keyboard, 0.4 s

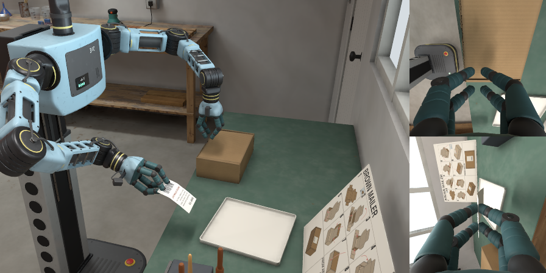R -120 684 1009, 89 38 -26, -36 93 11, 0, tips 19 -5 131, 19 6 131, -19 7 130, -19 -4 131. L 27 690 1367, 0 100 0, 95 0 -30, 9, tips 19 12 131, 19 -13 131, -19 -13 131, -19 13 131. Base. Camera 1619, 0 46 89, 100 -1 0

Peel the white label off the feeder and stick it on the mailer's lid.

R> d25 r1 w91 k2 e1 l5 L> w1
